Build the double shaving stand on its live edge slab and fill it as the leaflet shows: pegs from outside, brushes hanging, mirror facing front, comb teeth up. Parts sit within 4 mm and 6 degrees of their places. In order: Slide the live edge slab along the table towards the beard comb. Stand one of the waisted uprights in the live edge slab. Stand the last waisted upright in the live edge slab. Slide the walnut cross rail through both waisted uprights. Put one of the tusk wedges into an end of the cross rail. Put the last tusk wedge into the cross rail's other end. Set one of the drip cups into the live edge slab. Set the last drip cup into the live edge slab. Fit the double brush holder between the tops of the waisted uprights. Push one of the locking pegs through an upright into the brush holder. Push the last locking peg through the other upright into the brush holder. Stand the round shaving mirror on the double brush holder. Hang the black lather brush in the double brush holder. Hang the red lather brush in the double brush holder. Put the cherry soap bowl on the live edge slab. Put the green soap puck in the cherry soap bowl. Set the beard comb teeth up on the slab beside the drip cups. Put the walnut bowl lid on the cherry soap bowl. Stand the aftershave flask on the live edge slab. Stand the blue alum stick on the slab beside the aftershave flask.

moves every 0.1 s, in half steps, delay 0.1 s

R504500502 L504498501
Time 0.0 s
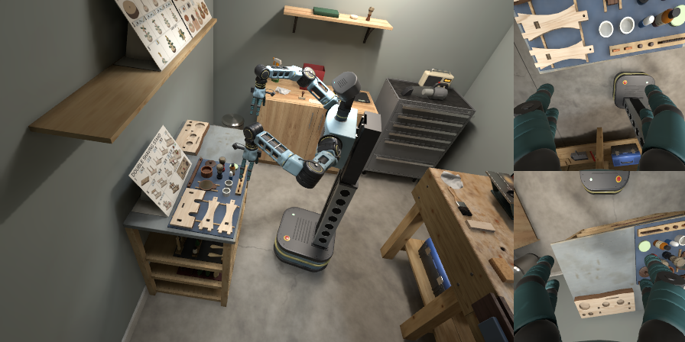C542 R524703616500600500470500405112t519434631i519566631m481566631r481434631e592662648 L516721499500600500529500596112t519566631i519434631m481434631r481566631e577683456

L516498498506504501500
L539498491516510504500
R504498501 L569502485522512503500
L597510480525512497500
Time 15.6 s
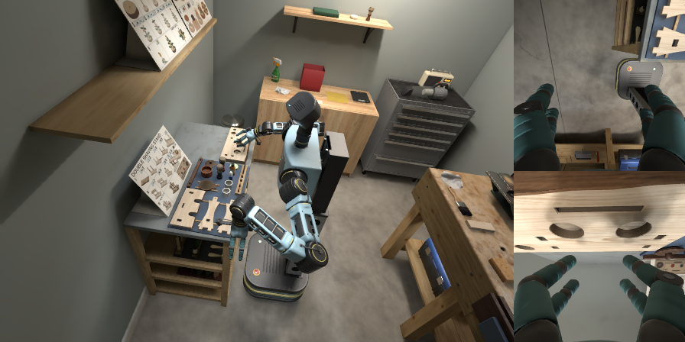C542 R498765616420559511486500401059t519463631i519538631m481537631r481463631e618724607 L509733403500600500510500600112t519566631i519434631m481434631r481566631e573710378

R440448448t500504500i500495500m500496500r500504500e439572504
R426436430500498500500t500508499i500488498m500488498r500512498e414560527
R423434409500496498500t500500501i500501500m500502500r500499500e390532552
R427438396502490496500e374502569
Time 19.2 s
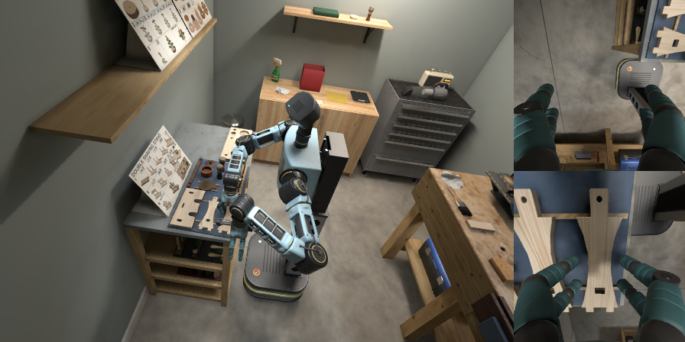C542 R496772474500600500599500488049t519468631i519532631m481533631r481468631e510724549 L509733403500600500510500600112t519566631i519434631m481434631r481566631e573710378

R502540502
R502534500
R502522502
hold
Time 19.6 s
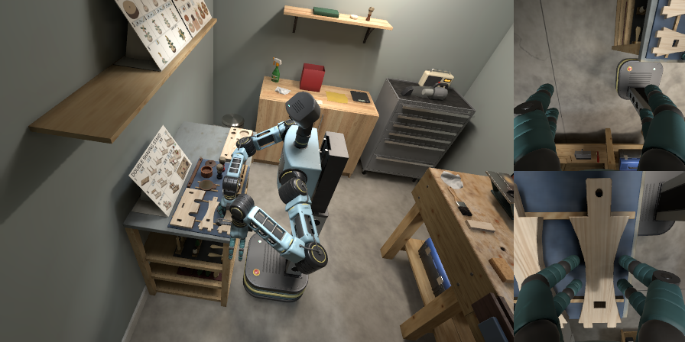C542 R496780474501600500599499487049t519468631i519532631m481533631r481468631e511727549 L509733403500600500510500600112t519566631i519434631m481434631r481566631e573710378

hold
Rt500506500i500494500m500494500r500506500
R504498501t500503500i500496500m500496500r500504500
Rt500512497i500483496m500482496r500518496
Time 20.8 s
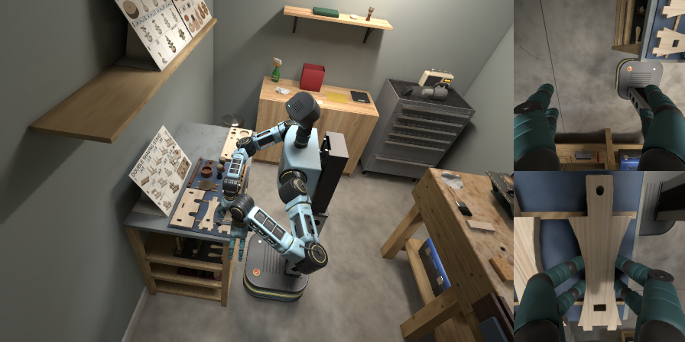C542 R496780474500600499599499488031t519477630i519524630m481525630r481476630e511727549 L509733403500600500510500600112t519566631i519434631m481434631r481566631e573710378

R502466502r500537482
R502466502
R502478502
R502488500t500522491i500463481m500462481
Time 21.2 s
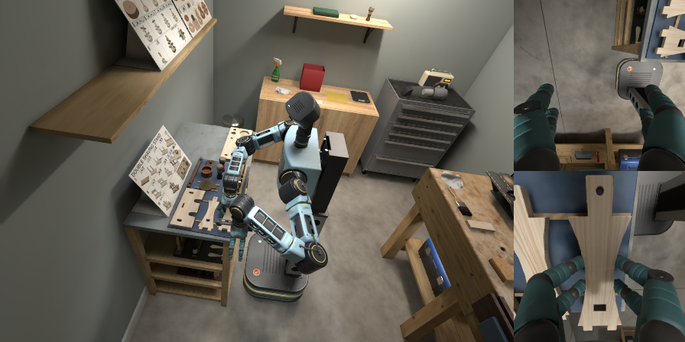C542 R496775474500600499599500488031t519477630i519524630m481525630r481476630e510725550 L509733403500600500510500600112t519566631i519434631m481434631r481566631e573710378

hold
hold
hold
hold
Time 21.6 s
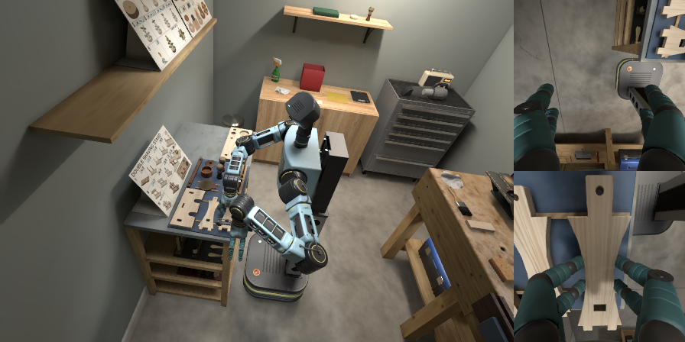C542 R496774474500600499599499488031t519477630i519524630m481525630r481476630e510725549 L509733403500600500510500600112t519566631i519434631m481434631r481566631e573710378

hold
hold
R504498502
hold
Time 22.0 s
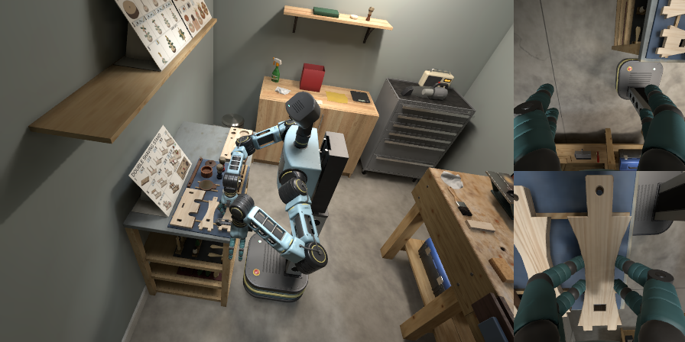C542 R496774474500600499599499488031t519477630i519524630m481525630r481476630e510725549 L509733403500600500510500600112t519566631i519434631m481434631r481566631e573710378

hold
hold
R502472502
R502446502
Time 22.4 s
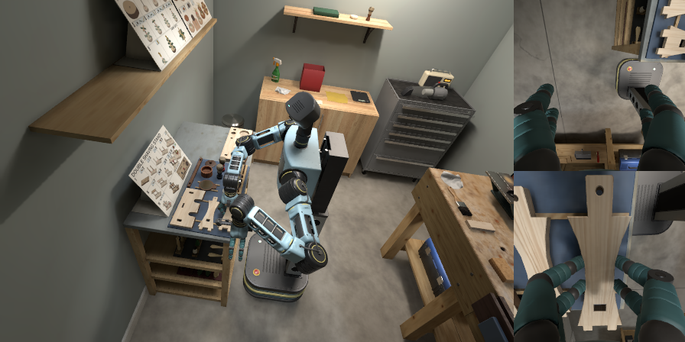C542 R496773474500600499599499487031t519477630i519524630m481525630r481476630e510724549 L509733403500600500510500600112t519566631i519434631m481434631r481566631e573710378

R502430502
R502436502e486458496
R502458502e488464496
R502480502
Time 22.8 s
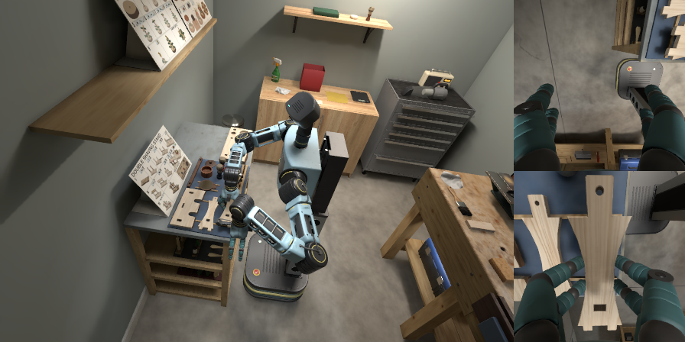C542 R496763474500600499599500488031t519477630i519524630m481525630r481476630e508720549 L509733403500600500510500600112t519566631i519434631m481434631r481566631e573710378

hold
hold
hold
B499496500
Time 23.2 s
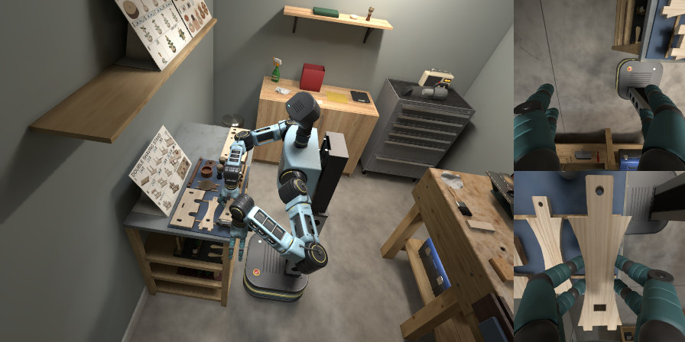C542 R496761474500600499599500488031t519477630i519524630m481525630r481476630e508717549 L509733403501600500510500600112t519566631i519434631m481434631r481566631e573710378

B497484499
B495471498
B495466497
R505496511 B496472497
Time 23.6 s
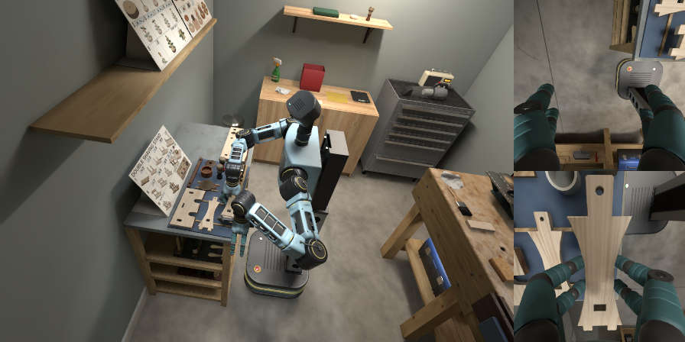C542 R498762482500600500599500487031t519477630i519524630m481525630r481476630e509717556 L511733411501600501510499599112t519566631i519434631m481434631r481566631e574710384

B498486499
hold
hold
hold
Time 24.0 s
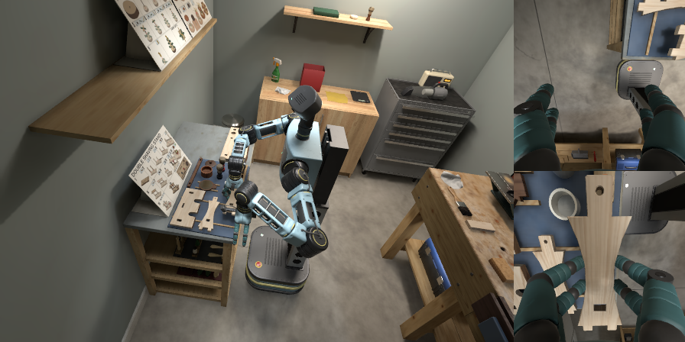C542 R499761488500600499599499487031t519477630i519524630m481525630r481476630e512717563 L512733417501600500510500599112t519566631i519434631m481434631r481566631e576710392

hold
hold
hold
hold
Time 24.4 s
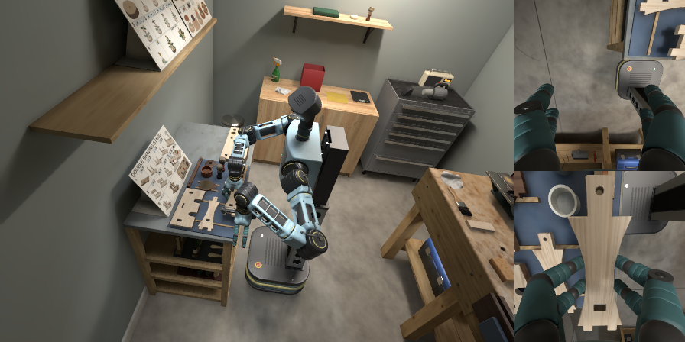C542 R499761489500600499599500487031t519477630i519524630m481525630r481476630e511717563 L512733418500600500510500599112t519566631i519434631m481434631r481566631e576710391

hold
R490486515499510490500e495488511
R478470531497522477500e489476521
R465456552495536463500e485468536
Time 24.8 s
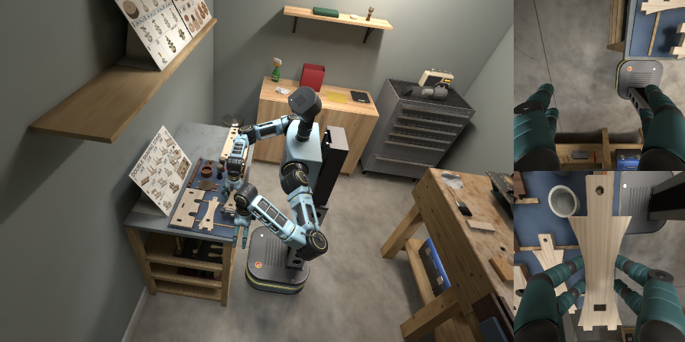C542 R498760489504600499599496484031t519477630i519524630m481525630r481476630e511717564 L512733417500600501510499599112t519566631i519434631m481434631r481566631e576710391

R456446563494546455500e486468545
R454444575494552449500e489470555
R455444581493554447500e492476560
R461446588493556445500e496480564
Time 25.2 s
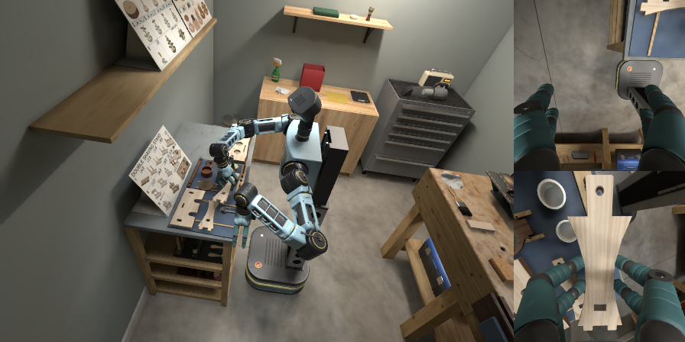C542 R490750502533594488582465454031t519477630i519524630m481525630r481476630e509710575 L512733417500600500510500599112t519566631i519434631m481434631r481566631e576711391

R464450592493556445500e500484566
R465454596495556445500t500521492i500463480r500536482
R469458601495554445500
R473462601493554445500
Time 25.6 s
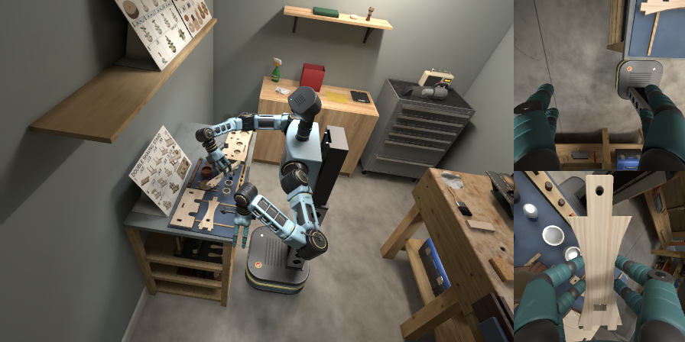C542 R485742516553580471551443436031t519477630i519524630m481525630r481476630e509709585 L512733417500600500510500599112t519566631i519434631m481434631r481566631e576711391

R477466604493554445500
R480472606493554445500
R484476609493554445500
R488480609493554445500
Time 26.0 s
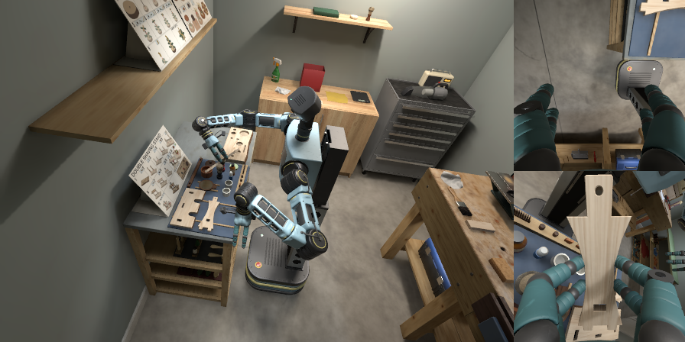C542 R480735536563555444499429429031t518477630i519524630m481525630r481476630e514713601 L512733417500600500510499599112t519566631i519434631m481434631r481566631e576711391

R490482610493554445500
R494488610493554445500
R498492611493554445500
R502500611493554445500
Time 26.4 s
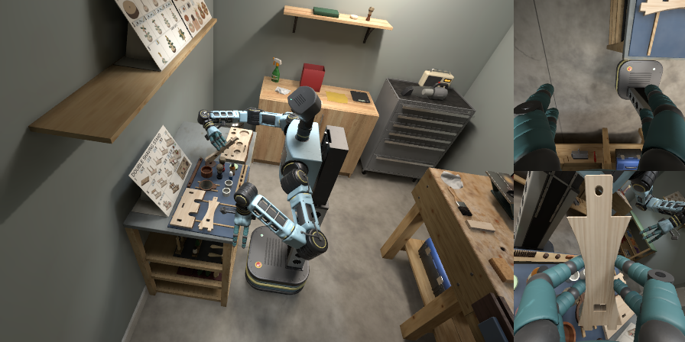C542 R479732553556534424458433439031t518477630i519524630m481525630r481476630e521716612 L512733417500600500510499599112t519566631i519434631m481434631r481566631e576711391

R504506611493554445500
R510514610493554445500
R515522607493554445500
R521534600493554445500
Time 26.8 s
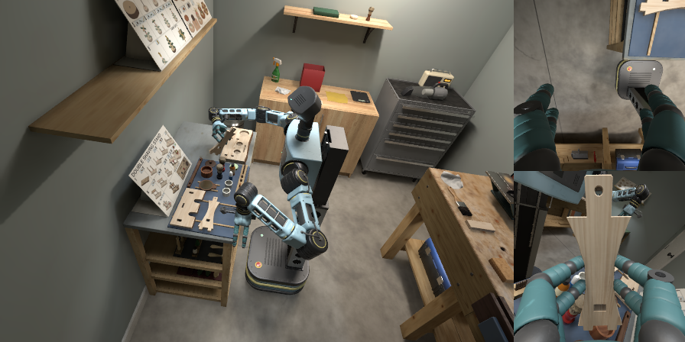C542 R479734575531512406417455467031t518477630i519524630m481525630r481476630e539720629 L512733417500600500510500599112t519566631i519434631m481434631r481566631e576711391

R526546594493554447500
R532556581493552447500
R534560569494550451500
R530556550495540459500
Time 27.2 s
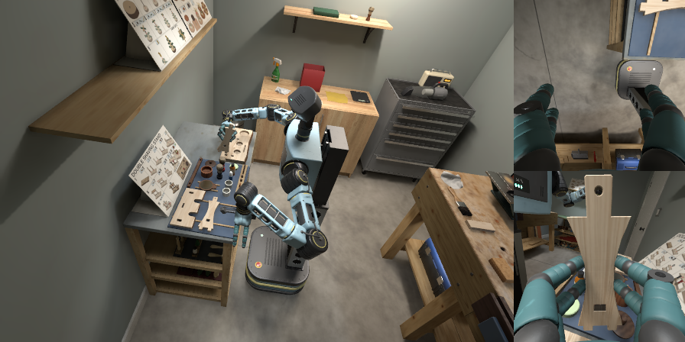C542 R484743590501502400401485499031t518477630i519524630m481525630r481476630e556719638 L512733417500600500510500599112t519566631i519434631m481434631r481566631e576711391

R524544533498530469500
R516526518498518482500
hold
hold
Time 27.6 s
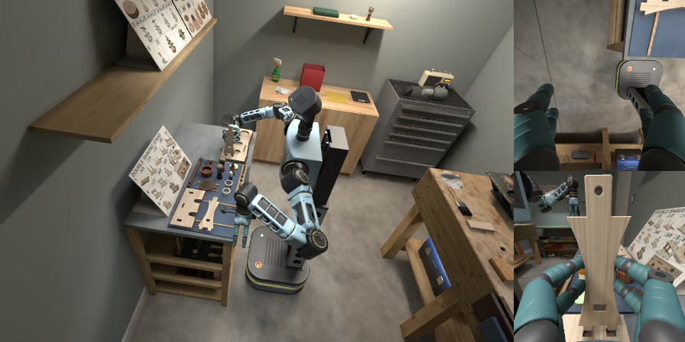C542 R486749594487502401401499513031t518477630i519524630m481525630r481476630e563717640 L512733417500600500510500599112t519566631i519434631m481434631r481566631e576710391

hold
hold
hold
R502498498
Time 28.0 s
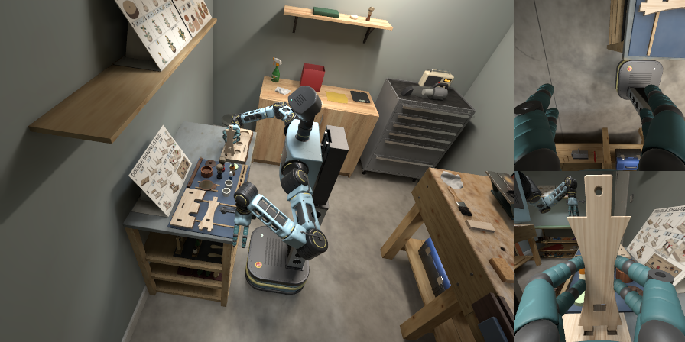C542 R486749594486502401401500514031t518477630i519524630m481525630r481476630e563717640 L512733417501600500510500599112t519566631i519434631m481434631r481566631e576710391

R502498496
hold
hold
hold
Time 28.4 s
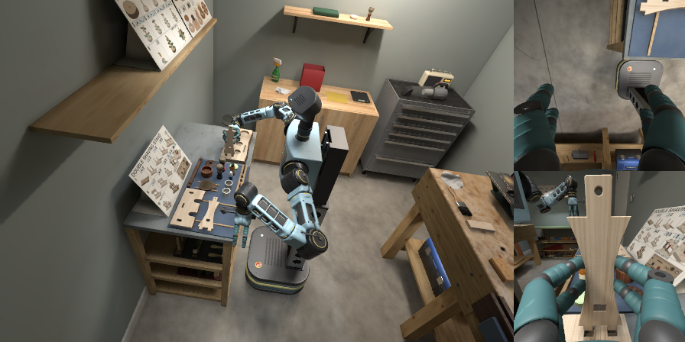C542 R486749594487502401401500513031t518477630i519524630m481525630r481476630e563717640 L512733417500600500510500599112t519566631i519434631m481434631r481566631e576710391

R502500500
R500502502i499463480m499462480r499537482
R499506506
R499508506498500498500
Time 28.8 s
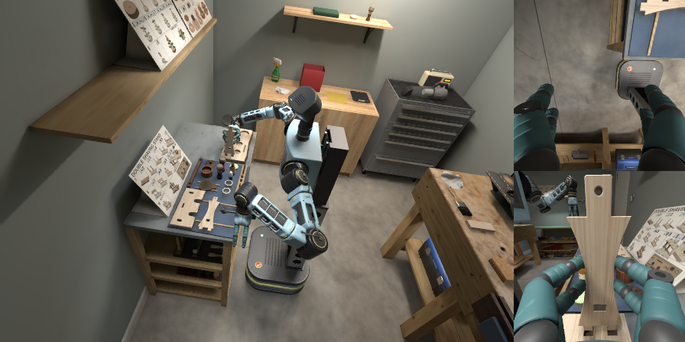C542 R486749594487502401401500513031t518477630i519524630m481525630r481476630e563717640 L512733417500600500510500599112t519566631i519434631m481434631r481566631e576710391

R501510504
R502512502
R502512500
R502512500
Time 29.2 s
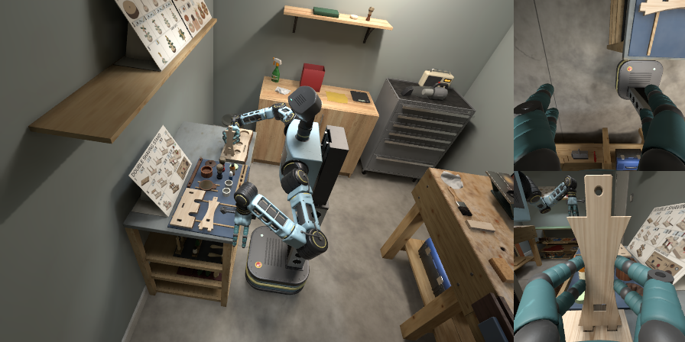C542 R486752595487501401401501513031t518477630i519524630m481525630r481476630e562719639 L512733417500600500510500599112t519566631i519434631m481434631r481566631e576710391

R502512500
R502514500
R502514500
R502512498
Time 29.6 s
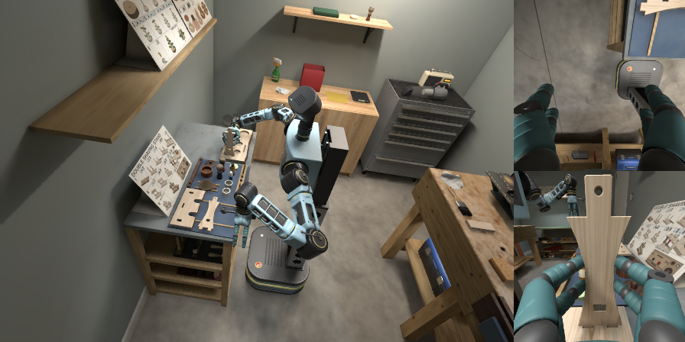C542 R486754595487501401401501513031t518477630i519524630m481525630r481476630e561720639 L512733417500600500510500599112t519566631i519434631m481434631r481566631e576710391

hold
hold
R502498500
hold
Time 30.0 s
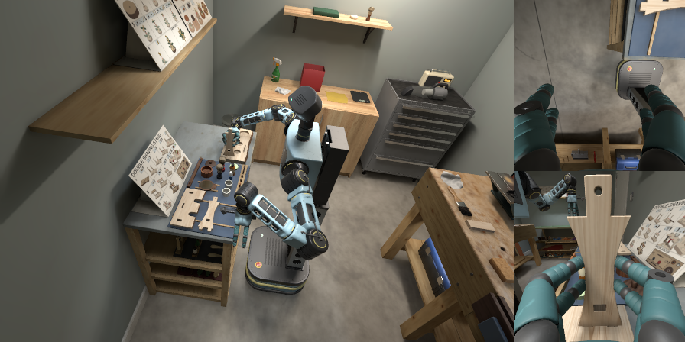C542 R486755595487501401401501513031t518477630i519524630m481525630r481476630e561720639 L512733417500600500510500599112t519566631i519434631m481434631r481566631e576710391

hold
hold
R502500500
Ri499463480m499461480r499537482
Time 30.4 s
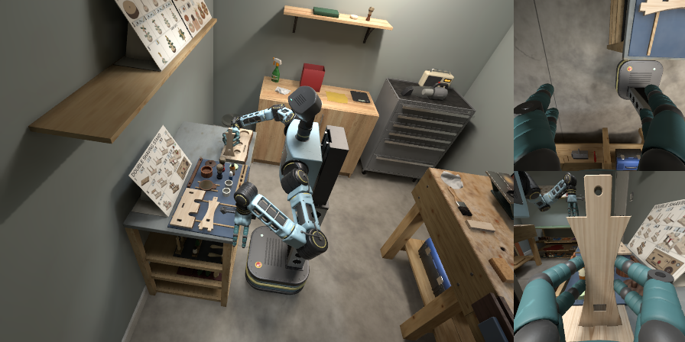C542 R486755595487501401401501513031t518477630i519524630m481525630r481476630e561720639 L512733417500600500510500599112t519566631i519434631m481434631r481566631e576710391

Rt500513496i499476490m499475490r499524491
Rt500502500i500496499m500496499r500504499
Rt500498500i500502500m500502500r500498500
Rt500497500i500504500m500504500r500497500
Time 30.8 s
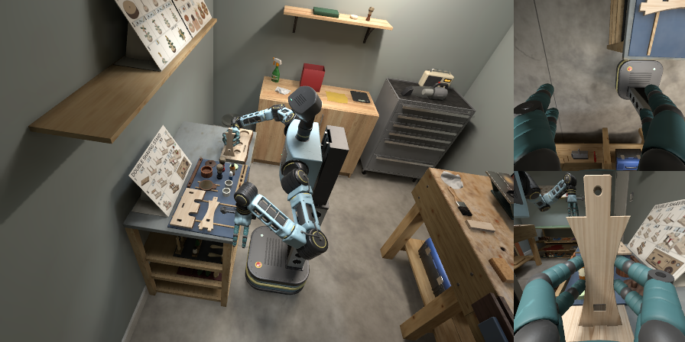C542 R486755595487501401401501513035t518475630i519525630m481526630r481474630e561720639 L512733417500600500510500599112t519566631i519434631m481434631r481566631e576710391

Rt500497500i500504500m500504500r500497500
hold
Rt500498500r500498500
Rt500498500i500502500r500498500
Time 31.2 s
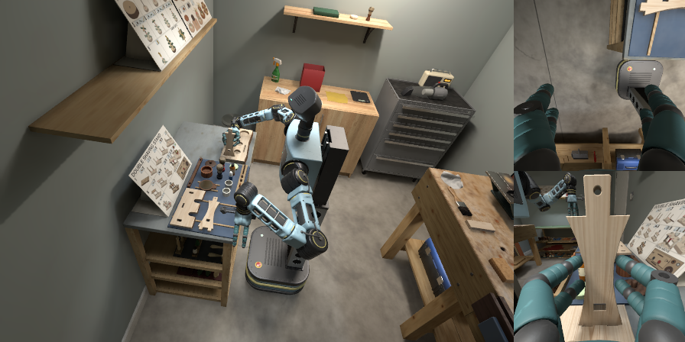C542 R486755595487501401401501513041t518472630i519529630m481530630r481471630e561720639 L512733417500600500510500599112t519566631i519434631m481434631r481566631e576710391

R503498508t500497501i500502501m500501501
R505498527i500502501r500498501
R508494547
R513482556m500501500
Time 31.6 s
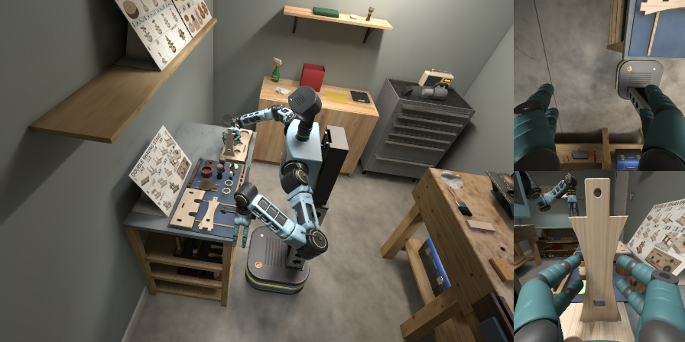C542 R486754598487501401401501513046t518469631i519531631m481531631r481469631e561720639 L512733417500600500510500599112t519566631i519434631m481434631r481566631e576710391

R524460551
R538430531
R553406511
R568396501
